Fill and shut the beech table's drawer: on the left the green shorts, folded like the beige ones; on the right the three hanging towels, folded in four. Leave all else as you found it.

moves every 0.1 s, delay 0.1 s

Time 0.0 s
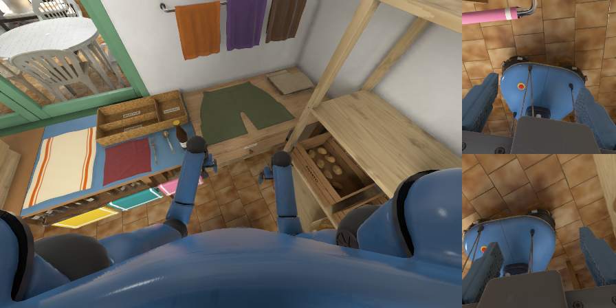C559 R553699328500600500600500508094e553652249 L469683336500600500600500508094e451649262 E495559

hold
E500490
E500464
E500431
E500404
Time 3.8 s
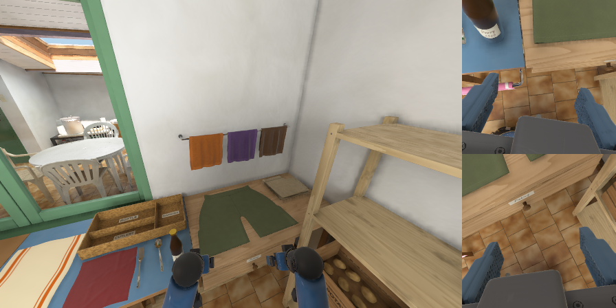C525 R550659349495582557600500509094e553664255 L470658345495582557600501509094e453662253 E495525

R499479511506500501500 L502480509506500500500
R500485507504500500500 L501486506504500500500
R500492503503500500500 L500493503503500500500
hold
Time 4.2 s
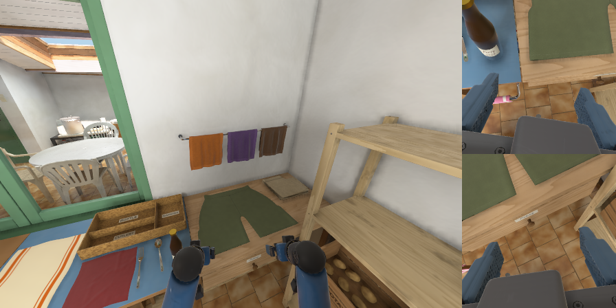C525 R550651353495577564600500509094e553663260 L470651349494577563600500509094e454661257 E495525

R500500500 L500499499500500500500
hold
hold
R495501499499501500497 L500501503500500500497
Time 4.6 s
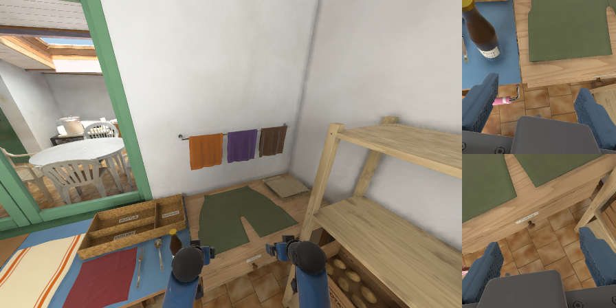C525 R550650353495576564600500509094e553663260 L470650349494577564600500509094e454661257 E495525

R490501498499501500490 L499501505499500500490
R484501497 L498501508499499500500
R479502496500501500481 L497502511499499500481
R474502495499502500500 L497503513498499500500
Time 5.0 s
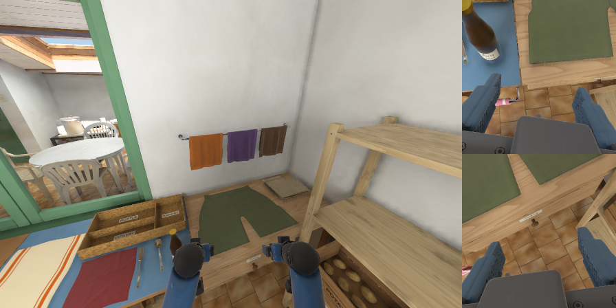C525 R546651353495577564600500508090e552663259 L470651351494577563600500509089e455660259 E495525

R471502495499502500490 L497502514498499500490
R470503495499502500500 L497502515498499499500
R470503494499502500493 L497503515498499499493
R473502494499502500500 L498503514498499500500
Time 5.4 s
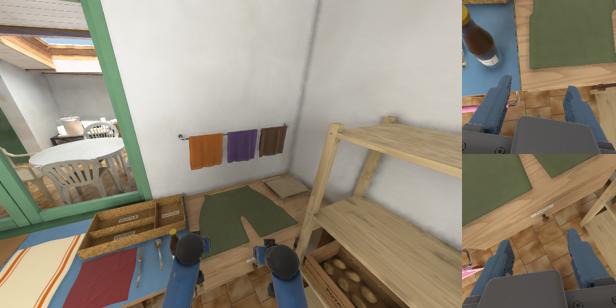C525 R534652350498578563600500504065e549663259 L469652357493579561599500511065e455659264 E495525

R477502495499502500496 L498502512498499500497
R483501497 L498501508
R488501498 L499500505
R494500498 L500500503
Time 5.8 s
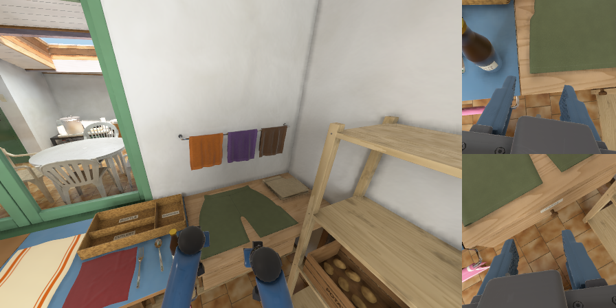C525 R523653348500578562600499501054e547663259 L468653363493581558599500512055e456657269 E495525

hold
R500500500
hold
hold
B502500499
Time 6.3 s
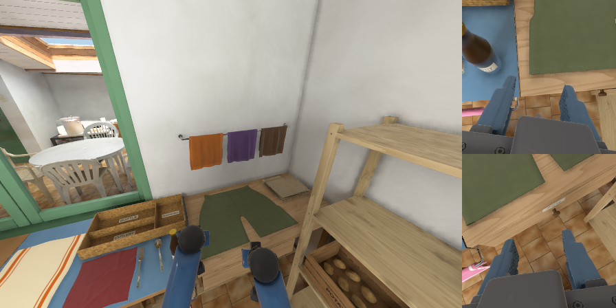C525 R522653348499579562600500502054e546663259 L468653363493581558599500512055e456657269 E495525

B504500498
B508499497
B511499496
B514499494
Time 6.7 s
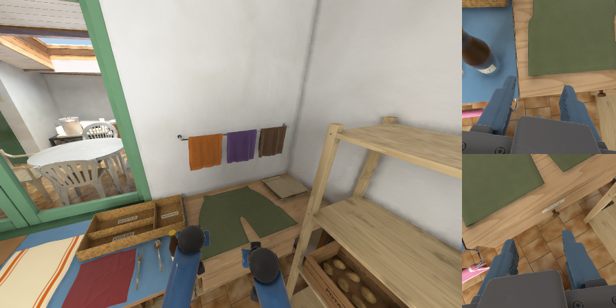C525 R522653348499578562600499502054e546663260 L468653363493581558599500512055e456657270 E495525

B517498493
B520498492
B523498491
B525498489
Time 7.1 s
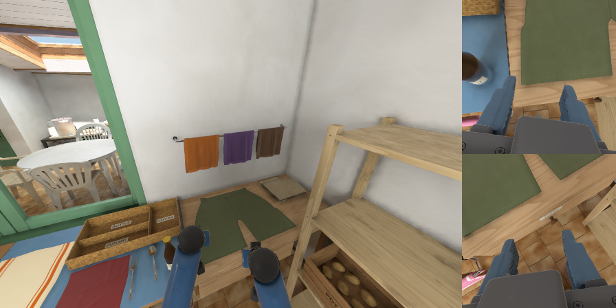C525 R522653348499578562600500502054e546663260 L468653363493581558599500512055e456657270 E495525

B527497488
B529497488
B532497487
B533496486
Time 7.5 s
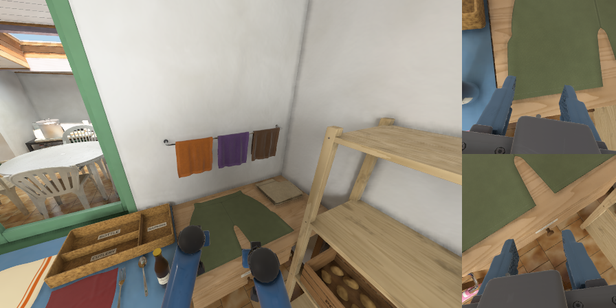C525 R522653348499579562600499502054e547663261 L468653363493581558599500512055e456657271 E495525

B535496485
B536496485
B538496484
B538496484
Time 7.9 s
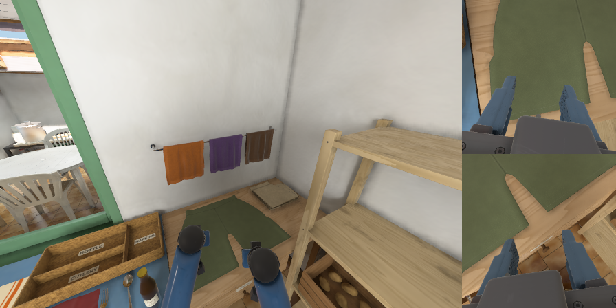C525 R522653348499579562600500502054e546663259 L468653363493581558599500512055e456657269 E495525

B539496484
B539496484
B540496483
B539496483
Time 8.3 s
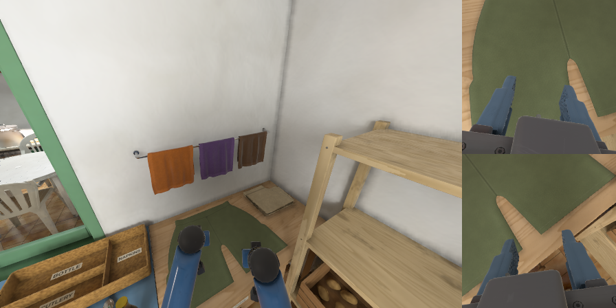C525 R522653348499579562600500502054e546663259 L468653363493581558599500512055e456657269 E495525

B539496484
B538496484
B537496484
B536497485
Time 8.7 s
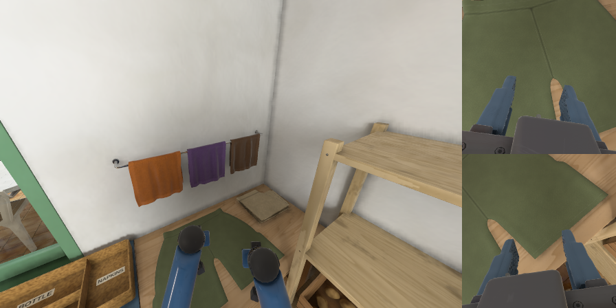C525 R522653348499579562600500502054e546663259 L468653363493581558599500512055e456657269 E495525

R500499499 L500499499 B535497486
B533497486
B531497487
B529497488
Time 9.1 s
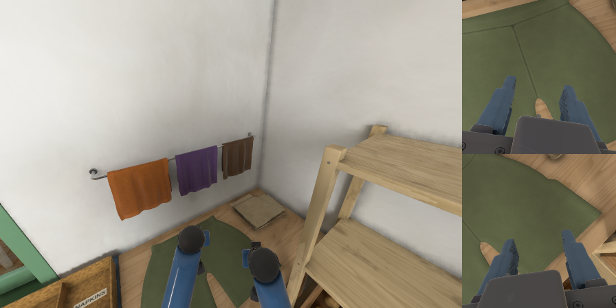C525 R522653348499579562600500502054e546662259 L468653363493581558599500512055e456657269 E495525

B527497489
B524497489
B522498490
B519498492
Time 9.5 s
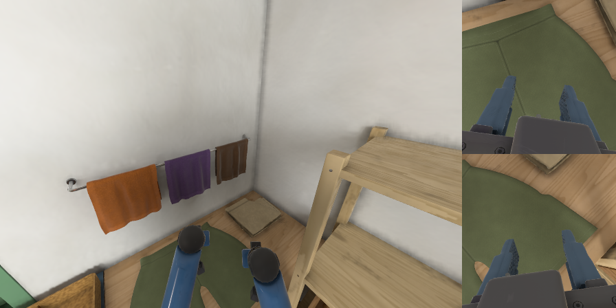C525 R522653348499579562600500502054e546662259 L468653363493581558599500512055e456657269 E495525

B516499494
B513499495
B511499495
B508499497
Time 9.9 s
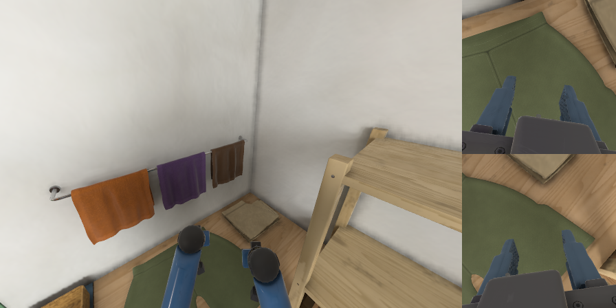C525 R522653348499579562600500502054e546662259 L468653363493581558599500512055e456656269 E495525

B504500498
hold
hold
hold
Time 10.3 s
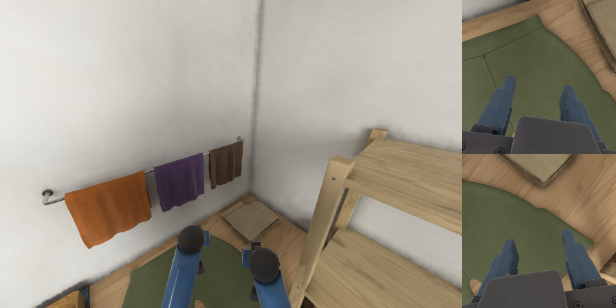C525 R522653348499579562600500502054e546662259 L468654363493581558599500512055e455656269 E495525

hold
hold
hold
R500504500e500504500 L500504500e500504500
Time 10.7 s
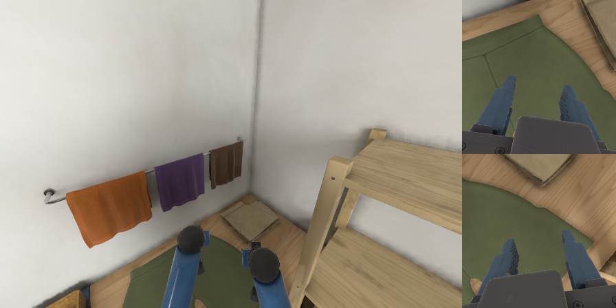C525 R522653348499579562600500502054e546663259 L468653363493581558599500512055e456657269 E495525

R500511499e500511500 L500511499e500511500
R500518499e500518499 L500518499e500518499
R500523500e501521498 L500523500e500521499
R500524501e501521498 L500524501e500522499
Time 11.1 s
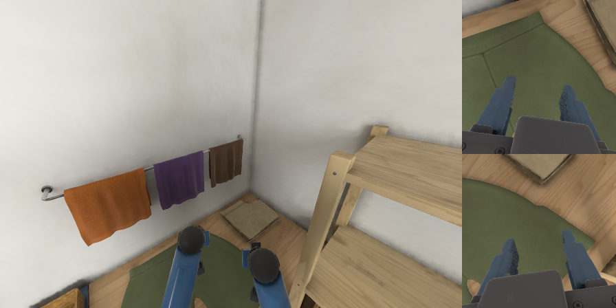C525 R522654348499579562600500502054e546663259 L468654363493581558599500512055e456657269 E495525

R500520500e500520500 L500520501e500520500
R500512500e498518504 L500512500e501517503
R500504500
hold
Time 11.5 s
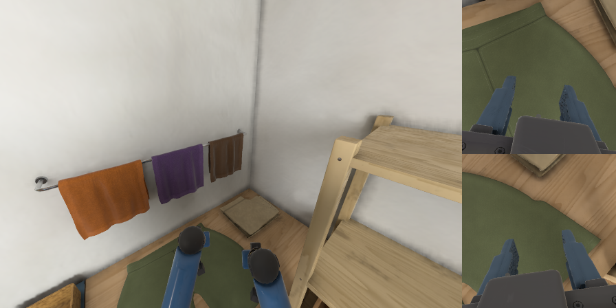C525 R522654348499579562600500502054e546664259 L468655363493581558599500512055e456658269 E495525

hold
hold
hold
E504504
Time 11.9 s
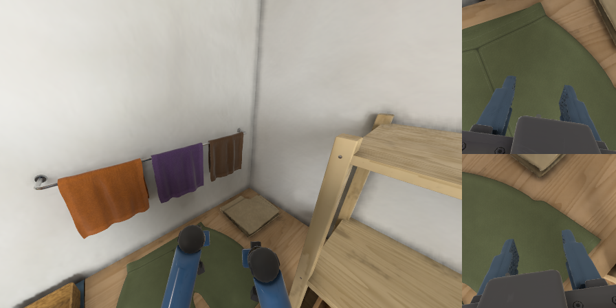C525 R522653348499579562600500502054e546663260 L468653363493581558599500512055e456657270 E495525

E519524
E542555
E566586
E580604
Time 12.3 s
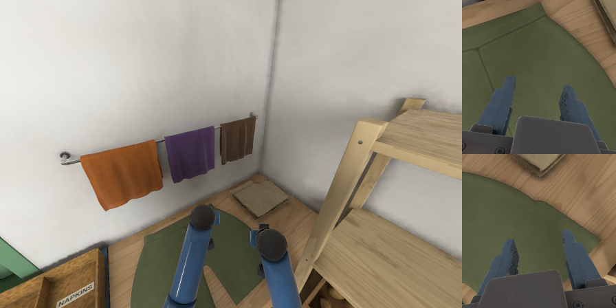C530 R531651347504579562600500494054e548660257 L478651366497581559600500505055e459654273 E499530

E581605
E566585
E540552
hold
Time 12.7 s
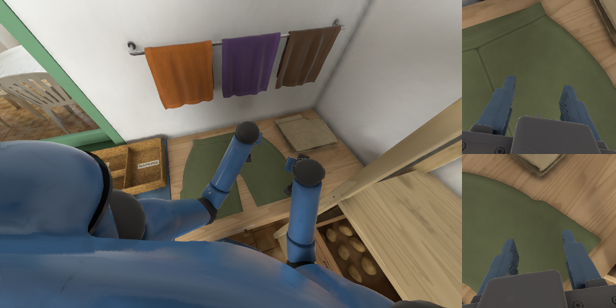C555 R569642335524579557592500462054e556651244 L525642371517581556596500471055e477645289 E518555

hold
hold
hold
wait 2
R501502500500501500500 L501502504
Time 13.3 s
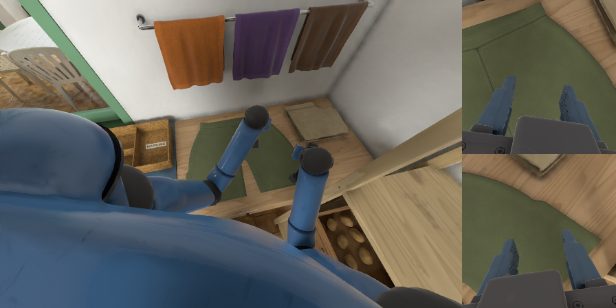C560 R575640332528579555590500456054e556650242 L534641370520581555594500465055e480644292 E522560

R504504501499502501500 L502504509
R507506501498503501500 L504506514
R509508502497504502500 L506508519
R510511502497505502500 L508510523
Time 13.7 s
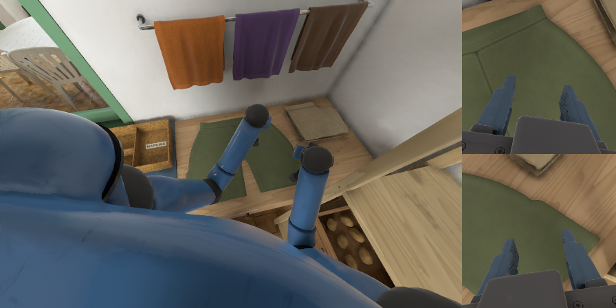C560 R577641332528579554589500454054e557650242 L535642373520581555594500465055e481643294 E522560

R511513501497506502500 L508512525499500500500
R511513500497507502500 L508513525
R512513500497506502500 L508513525
R512514500497506502500 L507513525
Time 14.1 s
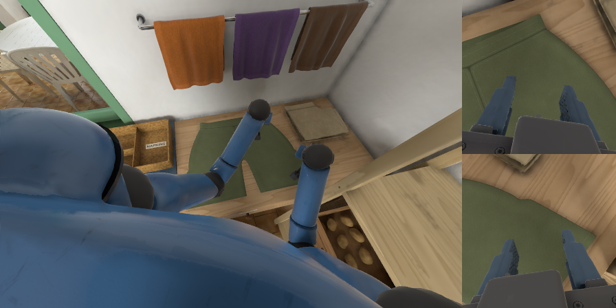C560 R581647333530583548585500447054e557649243 L538647383520582554594500465055e483640299 E522560

R511515499497506502500 L507514525
R511516499497506502500 L507515524500500500500
R511516498497506503500 L507515524
R511516498497506503500 L507515523
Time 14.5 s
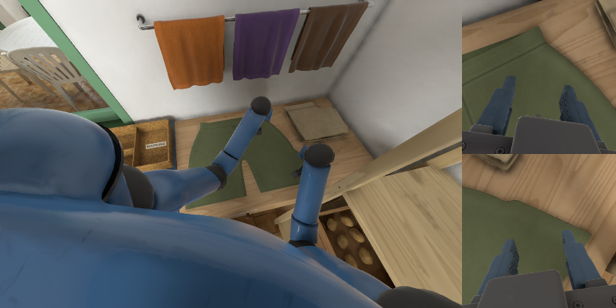C560 R587654332531586540578500438054e558649244 L542654396520582554594500465055e486636305 E522560

R511517498497506502500 L507516523500500500500
R510517497497505502500 L506517523
R510518496497505503500 L506517522
R510519496497505503500 L506518521499500500500
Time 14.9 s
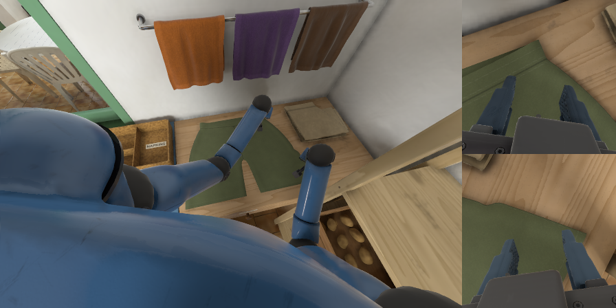C560 R592662331531589533573500431054e559649244 L545662406519582554594500466055e488632311 E522560

R511519495497505502500 L506518522
R511520494498504502500 L506519522
R510520494498504503500 L506520520
R508519494498504503500 L506518518
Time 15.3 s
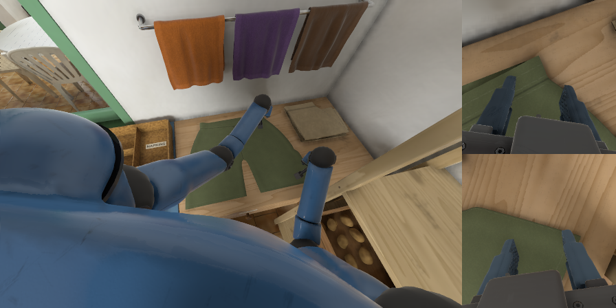C560 R597671329530591527568500426054e560649243 L548670416519583553594500466055e492624319 E522560

R507516495498504502500 L505515516500500500500
R506512496 L503512512
R504508497499502500500 L502508507
R502504498 L501504503
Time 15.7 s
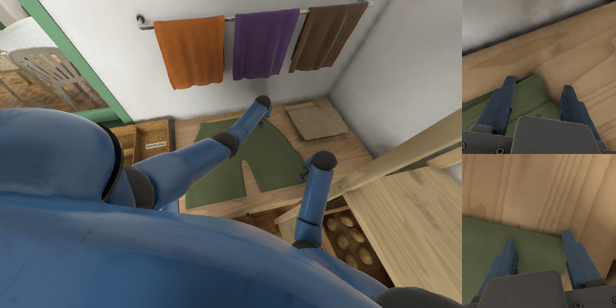C560 R600678327528593523564500423054e561650242 L550678423519583553594500466055e496614326 E522560

R500501499
hold
hold
R500501500 L500501500
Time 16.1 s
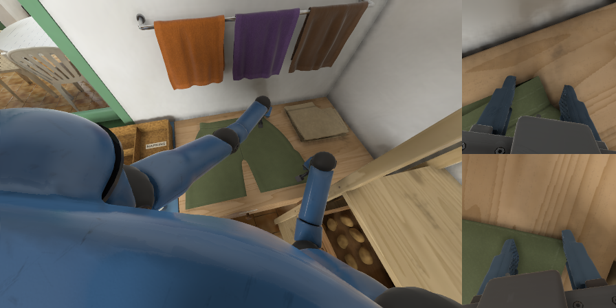C560 R600679327528593522563500422054e561650241 L550679424519583553594500466055e496612328 E522560

R500502500 L500502500
R500504500 L500503500
R500505499 L500505499
R500505499 L500505499
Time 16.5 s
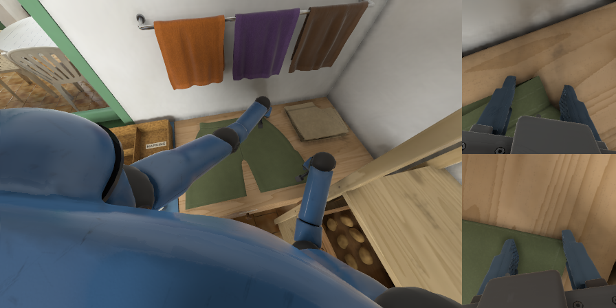C560 R600680327528593522563500422054e561650241 L550680424519583553594500466055e497612328 E522560

R500505500 L500505500
R500505500 L500506499
R500506500 L500507499499500500500
hold
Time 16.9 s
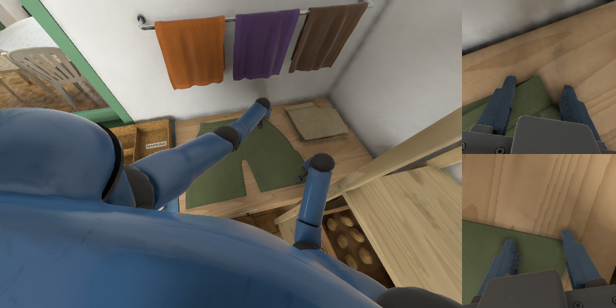C560 R601681327529593523563500422054e561650241 L551681425519582553594500466055e498611329 E522560

hold
R500506500499500501492 L500507500499500500493
hold
hold
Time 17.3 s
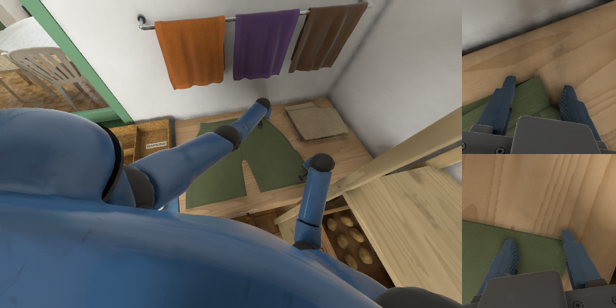C560 R601681328529593523563500422054e561650242 L551681425519582554594501466055e498610330 E522560

hold
hold
L500506499
R500506500499500501493 L500506499498500499492
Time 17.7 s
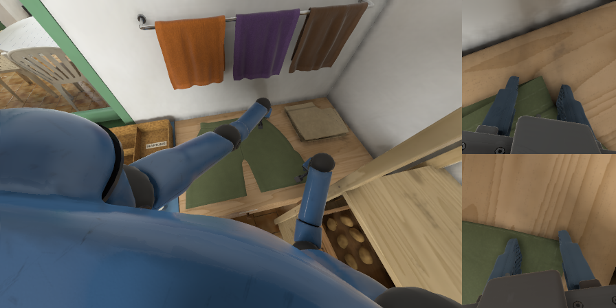C560 R601681328529593523562500422047e561650242 L551681425519582554594501466048e498610330 E522560

hold
hold
hold
R501506500500499500493 L501506499499500499493
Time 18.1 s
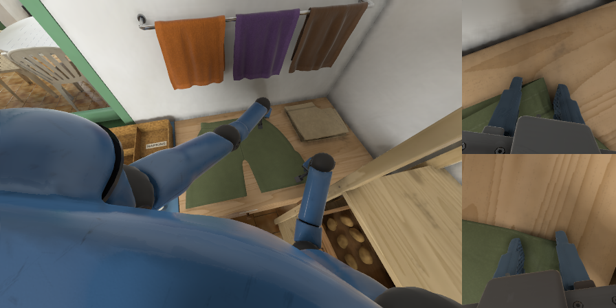C560 R601681327528593523562500422040e561650242 L551681425519583553594501466041e498610330 E522560

hold
R501505500499500501493 L500506499499500500493
hold
R501505500499500500492 L501506499499500500492
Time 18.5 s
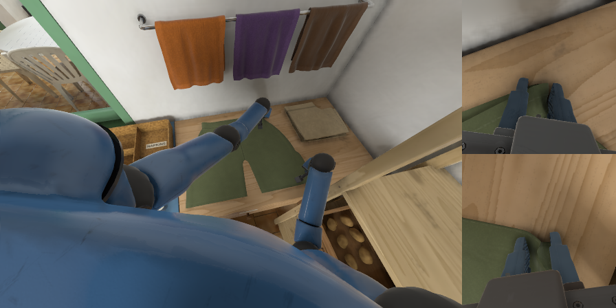C560 R601681327528593523563500422027e561650241 L551681425519582553594501466027e498610330 E522560

hold
hold
hold
R501505500500500501493 L500505499498500499493
hold
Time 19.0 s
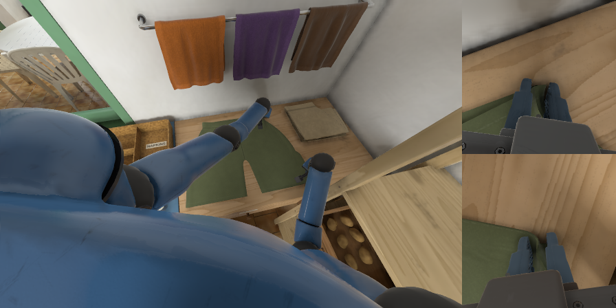C560 R601681327528593523563500422019e561650241 L551681425519582554594501466020e498610330 E522560

R501504500499500500500 L500505500499500500500
hold
R501504500499500500495 L500505499500500500495
hold
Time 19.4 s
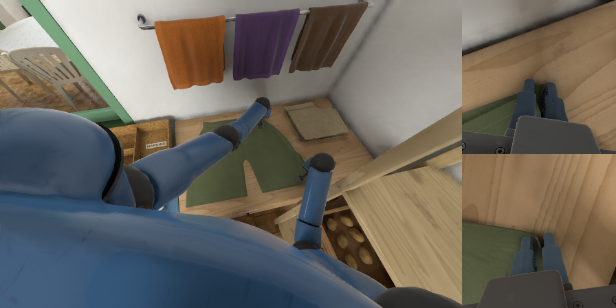C560 R601681327528593523563500422013e561650241 L551681425519583553594500465013e498610330 E522560

L500505500499500500500
hold
hold
hold
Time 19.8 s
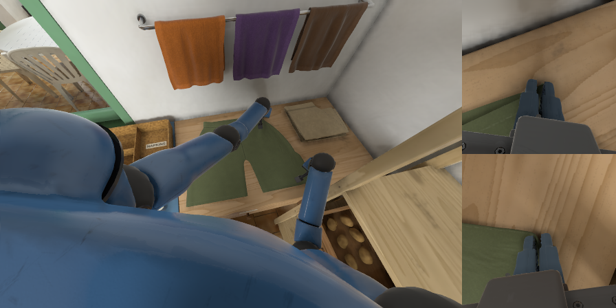C560 R601681327528593523563500422007e561650241 L551681425520583553594500465008e498610330 E522560

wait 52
R500501499 L499503499
R499497500500500500500 L499500499499499500500
R498491500501499499495 L498497499499498501500
R497485500501498498500 L497493499499498501500
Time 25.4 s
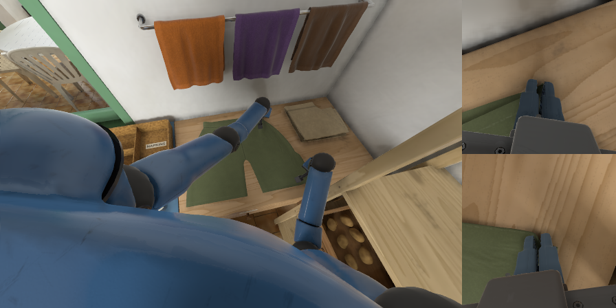C560 R600681327528593523563500422007e561650241 L550680424519583552594500466008e497611328 E522560

R495482500501498498500 L497489499499498500500
R493480500501498498500 L496488499499497500500
R493480501501498499500 L496489499499497500500
R493481501501498499500 L496489499499497500495
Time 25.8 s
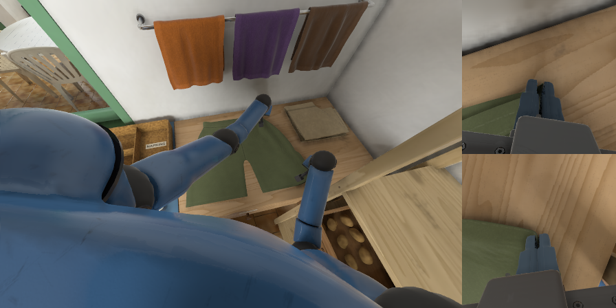C560 R598674327529592525565500424003e560650241 L549677423517584551595500469007e496613327 E522560

R491482501501498498500 L496490499499497501500
R491482501502498498500 L496491499499497501500
R490482501502497498500 L496491499499496500500
R489483501502495499500 L494491499499495500500
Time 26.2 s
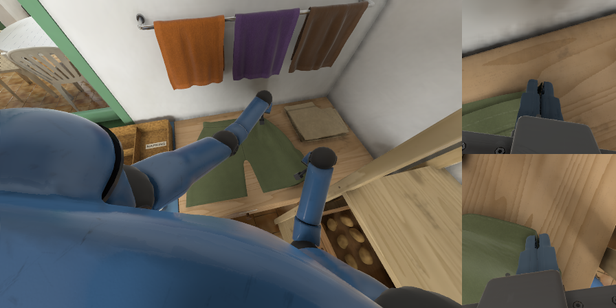C560 R595666327531591528567500426003e560649242 L548673423514585551596500473006e496614326 E522560

R488484501502495499500 L494492499499494500500
R488484501502495498500 L494493499498494500500
R487485500502495498500 L494493498498494501500
R486485500502495499500 L493492498498494501500
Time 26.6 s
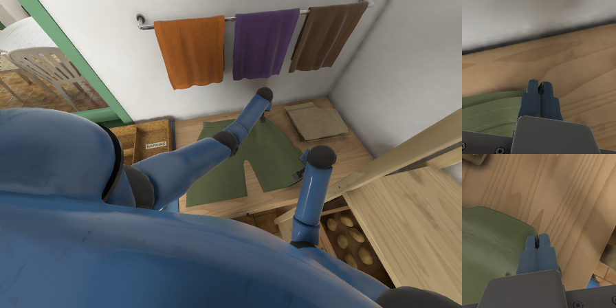C560 R590659328531589533572500431003e559649243 L545669423510586550598499481005e495615326 E522560

R484485500502495498500 L493492498498494500500
R483486500502495498500 L491493499498493500500
R482487499502495499500 L491494499498494500500
R483487499502495499500 L492494499498494500500
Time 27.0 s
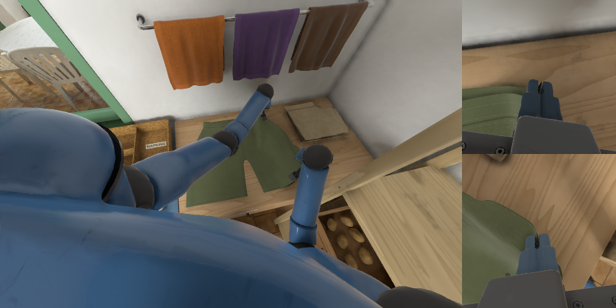C560 R582651328531587538578500437003e557649243 L542666422505588548600500491005e495614327 E522560

R484489499501495498500 L492496498499494501500
R485491500501496499500 L493496499499495501500
R488493500501497499500 L495498499499496500500
R492495500 L496498500
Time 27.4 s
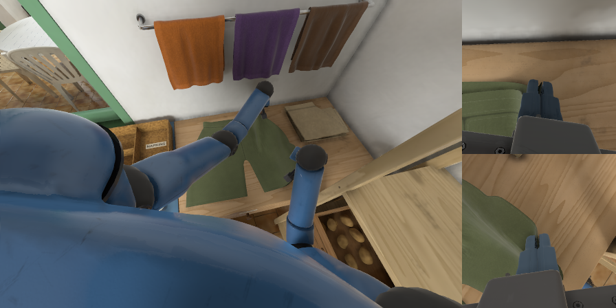C560 R575647328530585543582500442003e556649243 L538664421500589546600500499005e495614327 E522560

R496498500500499500500 L498499499499499500500
hold
R500500499
hold
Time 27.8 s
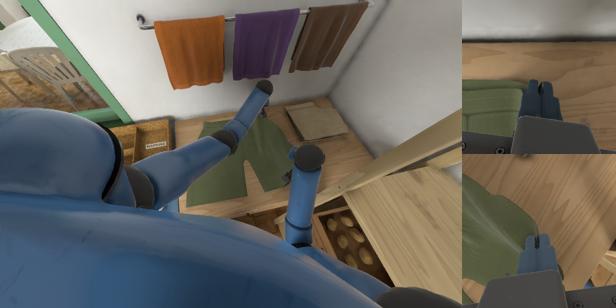C560 R573645328530585543583500444003e555649244 L537663421499589545600500501005e495614327 E522560

hold
hold
L499499500
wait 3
B499501500
B496505500
B490511501
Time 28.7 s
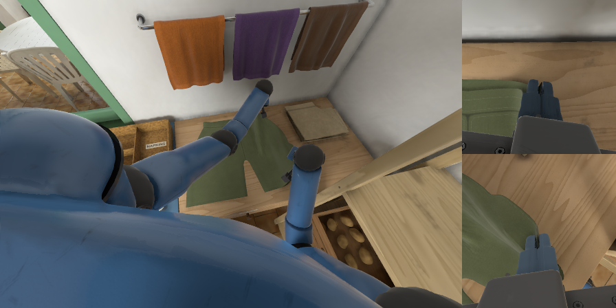C560 R573646328530585543583500444003e555649243 L537663421499589545600500501005e495614327 E522560

B483519502
B476526503
B472532503
B468535503
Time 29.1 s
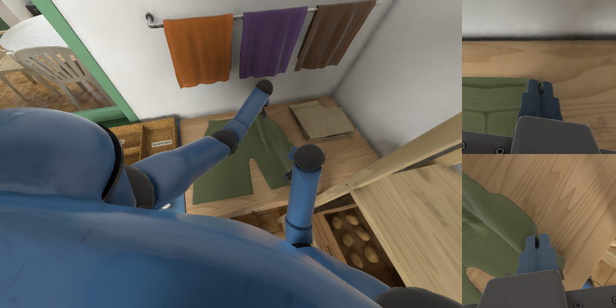C560 R572646328529585543583500444003e554649243 L537663421499589545600501501005e494614327 E522560

B466537503
B466538503
B467538503
B468536503
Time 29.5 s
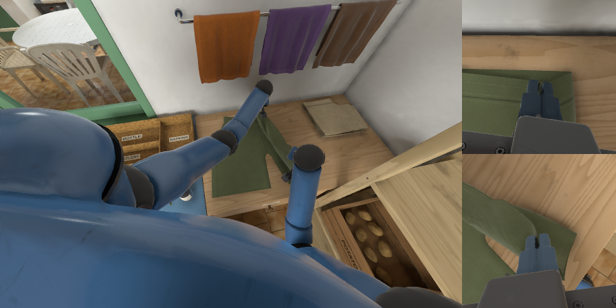C560 R573645328530585543583500444003e555649243 L537663421499589545600500501005e495614327 E522560

B471532503
B476527503
B481521502
B487514501
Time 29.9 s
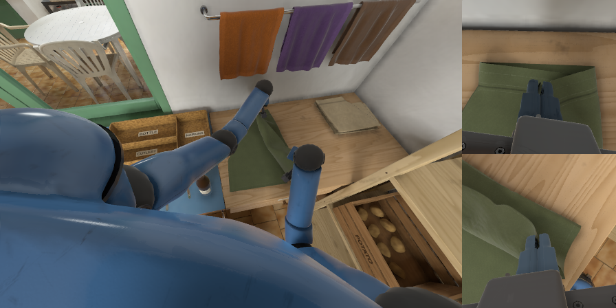C560 R573645328530585543583500444003e557649244 L538663421500589545600500501005e496614328 E522560

B494506501
hold
hold
hold
